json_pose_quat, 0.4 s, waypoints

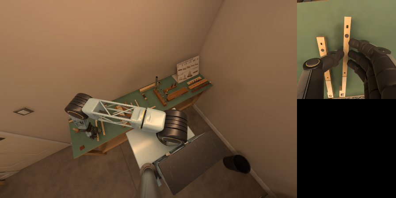R 487 583 50, 1 5 -100, 12 99 5, 7, tips 0 -18 176, 30 13 178, 0 13 178, -30 13 178. Base. Camera 0 172 1228, 45 -24 -86, -47 -88 0
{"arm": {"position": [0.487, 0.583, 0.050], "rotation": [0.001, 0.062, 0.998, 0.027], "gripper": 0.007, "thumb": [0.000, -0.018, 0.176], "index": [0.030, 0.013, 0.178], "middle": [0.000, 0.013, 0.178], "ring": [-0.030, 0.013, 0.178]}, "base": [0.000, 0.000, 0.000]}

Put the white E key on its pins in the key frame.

{"arm": {"position": [0.505, 0.541, 0.092], "rotation": [-0.002, 0.282, 0.959, 0.016], "gripper": 0.000, "thumb": [0.000, 0.002, 0.167], "index": [0.030, 0.004, 0.174], "middle": [0.000, 0.002, 0.174], "ring": [-0.030, 0.003, 0.175]}}
